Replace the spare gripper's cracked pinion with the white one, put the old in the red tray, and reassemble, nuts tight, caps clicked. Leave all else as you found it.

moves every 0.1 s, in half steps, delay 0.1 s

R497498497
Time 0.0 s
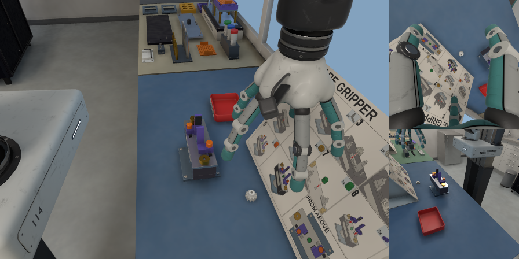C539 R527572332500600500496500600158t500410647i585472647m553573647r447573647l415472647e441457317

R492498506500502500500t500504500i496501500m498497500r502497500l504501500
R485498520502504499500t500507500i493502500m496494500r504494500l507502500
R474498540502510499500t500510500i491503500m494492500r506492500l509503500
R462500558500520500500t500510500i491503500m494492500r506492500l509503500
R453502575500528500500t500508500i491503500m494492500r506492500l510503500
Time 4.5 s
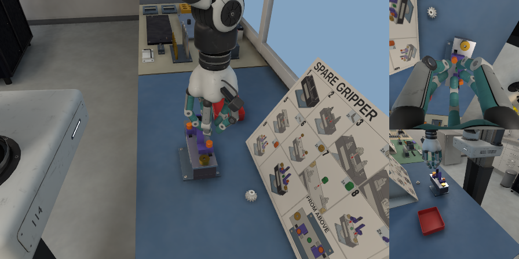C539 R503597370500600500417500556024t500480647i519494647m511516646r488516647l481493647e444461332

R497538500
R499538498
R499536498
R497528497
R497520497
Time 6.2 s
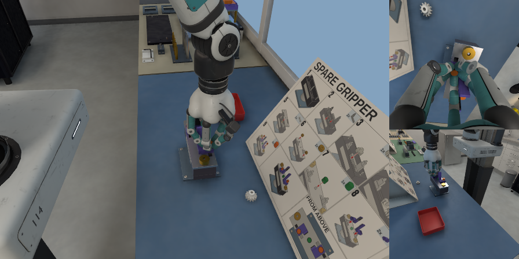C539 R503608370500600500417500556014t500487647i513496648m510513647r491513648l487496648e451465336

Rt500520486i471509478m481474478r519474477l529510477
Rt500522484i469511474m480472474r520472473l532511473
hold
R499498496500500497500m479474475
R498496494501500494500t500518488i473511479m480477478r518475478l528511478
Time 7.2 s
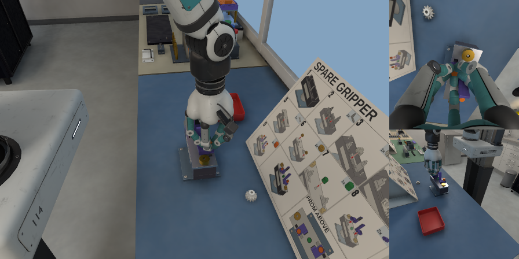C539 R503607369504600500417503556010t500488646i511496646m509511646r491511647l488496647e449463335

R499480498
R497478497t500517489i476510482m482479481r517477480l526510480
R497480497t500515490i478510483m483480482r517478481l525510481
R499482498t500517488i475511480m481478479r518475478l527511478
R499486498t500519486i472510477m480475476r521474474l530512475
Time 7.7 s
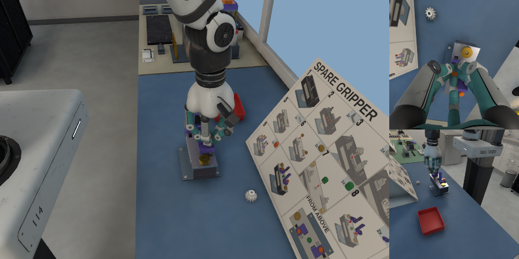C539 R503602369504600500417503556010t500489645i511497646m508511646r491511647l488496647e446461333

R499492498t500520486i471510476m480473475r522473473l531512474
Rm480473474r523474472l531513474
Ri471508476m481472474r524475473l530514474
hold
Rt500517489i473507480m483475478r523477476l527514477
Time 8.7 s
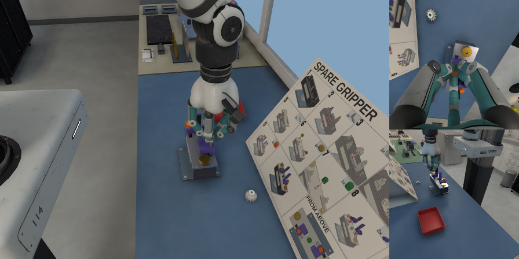C539 R505599368500600500417500556011t500489645i512496646m508511647r491511647l488497647e446461332

R506470492t500508496i485505491m488486490l515509490
R503464495i486505491m489487490r513487489l515508490
R502468493500504500500t500507495l514507490
R502492480500516500500t500507496i487506492l514507491
R502520465500534500500m488488491r511487490
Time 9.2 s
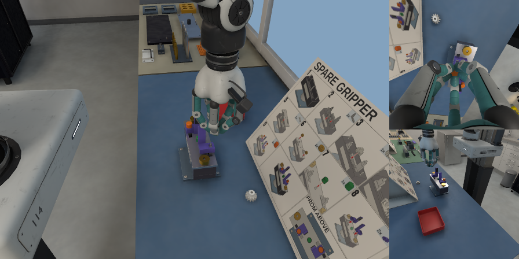C539 R507592366500600500419500558011t500488646i512495647m509511647r493512647l488497646e443460329

R501542452500558500500l514506492
R502552443500578500500
R502552443500590500500
R502550446500594500500
R502548449499596498500
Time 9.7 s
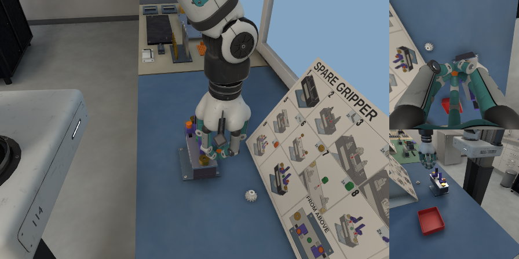C539 R508605353500600501470499595011t500488646i512496647m509512647r493512647l488497647e451462328

R500548450499596498500t500507496i488507492r510487490l514505491
R500548450500596500500
R502550449500594500500
R502554449500590500500l513506492
R501556452500582500500
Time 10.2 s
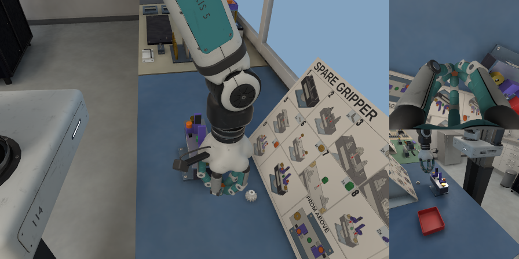C539 R509618340500600500555500584011t500488646i512496647m509512647r492512647l488497647e462468326

R501552460500562500500
R501546473499540498500
R500536487499520498500
R499526496
R497514497
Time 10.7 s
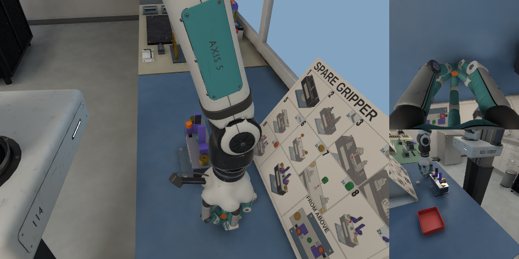C539 R509631333500600500584500554011t500488646i512496647m509512647r492512647l488497647e471475325

hold
hold
Rt500505498i490505494m491490493r508490493l510504494
R499496498t500502499i497502498m497497498r503497498l503501498
Rt500499500i501500500m500501500r500501500l499500500
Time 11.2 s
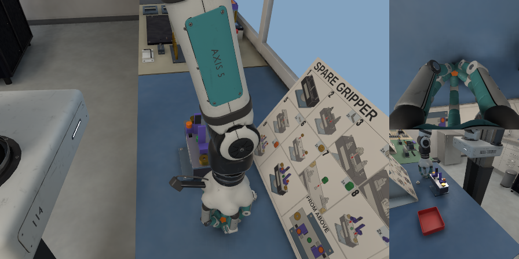C539 R509632333500600500584500554012t500487646i513496647m509512647r491512647l487496647e471475325

hold
Ri501500500m500501500r500500499
Rt500499499m500500499r500500499l499500499
Rt500497499i503499499m502502499r499502499l497499499
Rt500493500i506498499m504505499r496505499l492497499
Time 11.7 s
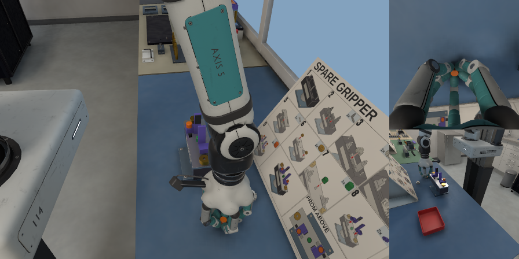C539 R509632333500600500584500554017t500485645i515496647m510514647r490514647l485496646e471475325

Rt500492501i507497500m504506500r496506500l492497500
Rm503504500r497504500
R499496498m501501500l498499501
R499484498
R497470500
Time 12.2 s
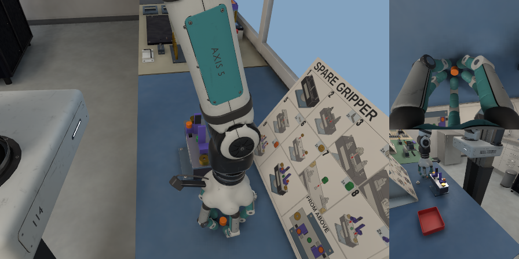C539 R509631333500600500584500554030t500477646i522493647m514519647r487519646l478493647e470474325

R497454500
R495444504
R491430518
R485418536500498500500
R480414554500496500500
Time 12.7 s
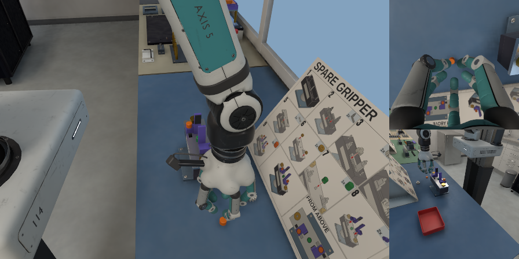C539 R508615337501600500584500555030t500477646i522493647m514519647r487519646l478493647e456465324

R476420565501496502500
R474428571501496502500
R473432574501496502500
R470438580501496502500
R468444584500496500500
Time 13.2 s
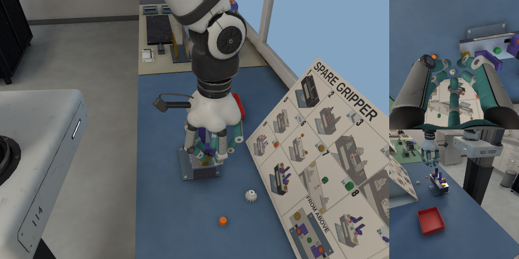C539 R501596357500600500582500558030t500477646i522493647m514518647r487519646l478493647e440458326

R468450587500496500500
R468458589501496502500
R469472591503496500500
R470488585
R474508569501498502500
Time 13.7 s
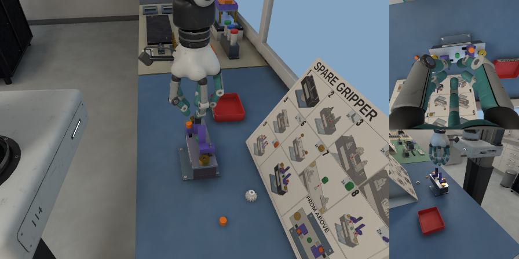C539 R493587381501600499580500560030t500477646i522493647m514518647r487519646l478493647e434457330

R481526549
R489534527
R496530511
R498516501
hold
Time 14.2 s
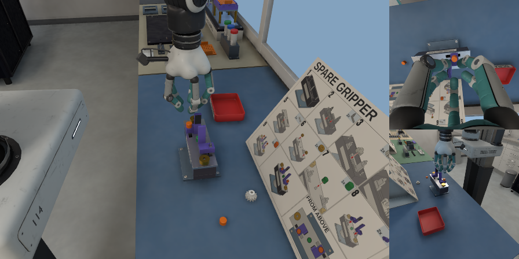C539 R490594389500600500579500561030t500477646i522493647m514518647r487519646l478493647e438460337

R497498497
hold
R499500498t500501500i498501500m499499500r500499500l502501500
R499514498502498499500i498501499m499499499l502501499
R500528500t500504498i493503497m496495497r504495498l507502497
R500536500t500501500i499501500m499499500r501498500l501500500
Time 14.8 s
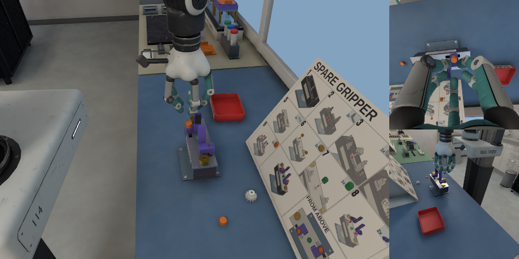C539 R490596389500600500579500562028t500478646i520493646m513517646r487518646l480494646e440461338

R500536500t500502499i497501499m498498499r502498499l503501499
R497538497t500505498i493502497m496495497r504495497l507502497
R497536497t500499501i501499501m501501501r499501501l499500501
R499528498t500501500i498501499m499498500r502498499l502501499
R499520498t500497502i505498502m502503503r498503502l495498502
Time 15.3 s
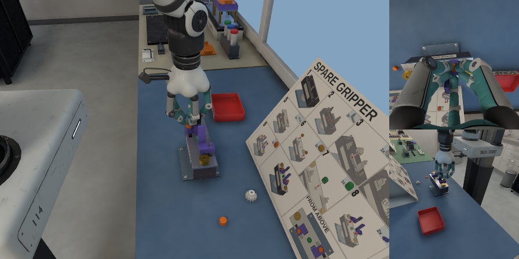C539 R490606389500600500579500562020t500481645i515495645m510514645r490515645l485495645e445465344

hold
Rl496499502
Rm501501500
hold
Rt500502500i499500501m499498500r500499501l502501500
Rt500505500i496501500m497496500r502497500l505502500
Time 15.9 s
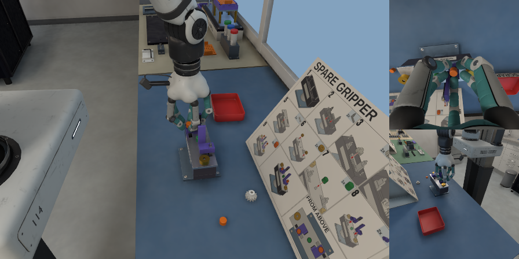C539 R490608389500600500579500562024t500480647i519493647m512516647r488517647l481494647e446465344

Rt500505500i496502500r503496500l505502500
Rt500505500i495502500m497496500r503495500l506502500
Rt500505500i495502500m497496500r503496500l506502500
Rt500505500i495502500m497496500r500500499l501500499
Rt500500499i495502499m499499499r500500499
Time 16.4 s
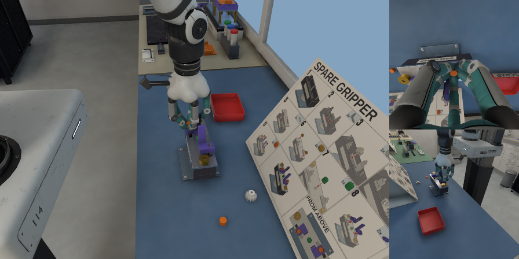C539 R490608389500600500579500562014t500487648i513496647m509512648r491513647l485495648e446465344

Rt500505497i494502496m495493495r505493496l510503495
R499500498t500514491i483505488m488484487r513482488l522507487
Rt500519489i478507484m485479483r516477483l528509482
Ri478507484
R498496501498500504500m484480483r514479484l525509483
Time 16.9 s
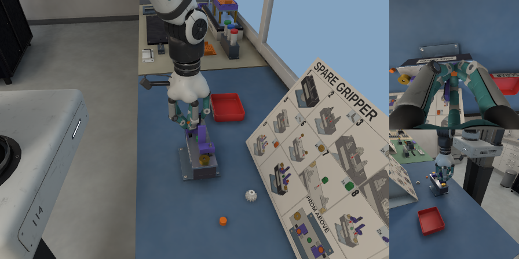C539 R490608389500600500579500562010t500488646i511496646m509510646r492512647l488496647e446465344

R498494504498500507500
R500490503499500506500m483481483
R499484498
R497480497
R496480498
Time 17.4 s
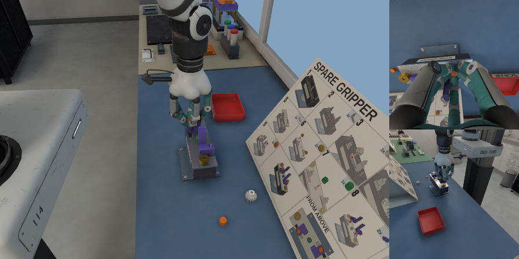C539 R490606390497600499579503562010t500488646i511496646m508510646r492512647l487496647e446465344

R499480498
R499480498t500518488i477507483m482480482r516478482l527509481
R499480498t500520487i474508480m481477479r518476479l529509478
R497484497t500522485i471509477m479475476r519474476l532510475
R499492498t500523484i470509475m478474474r520472474l533511473
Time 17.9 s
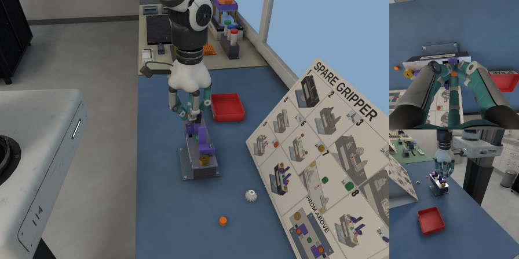C539 R490601390497600499579503562010t500489646i511497646m508510646r492512647l488496647e443463342

hold
Ri470509476r520473474
hold
Rt500521486i473508479m480476478r519475478l530511477
R494496499502500496500t500518488i477507483m482480482r517479482l526510481
R490494503502500493500t500516490i480506486m484483485r515481485l523509484
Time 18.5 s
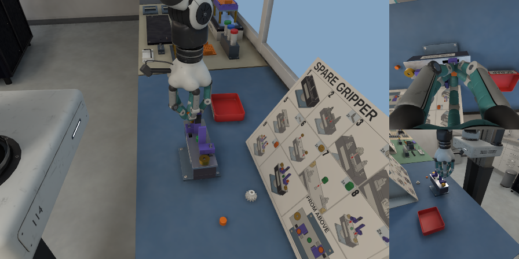C539 R490601390498600500579502562010t500489646i511497646m508510647r492512647l488496647e443463341

R485488504501500494500t500514492i482505488m485484487r513483487l521508486
R485484504t500511494i486504492m487488490r511486490l517506490
R488476505t500508495i490503494m489491492r509489492l514505492
R490470503t500508496m490491493r508490493l513505493
R493466501i490502494
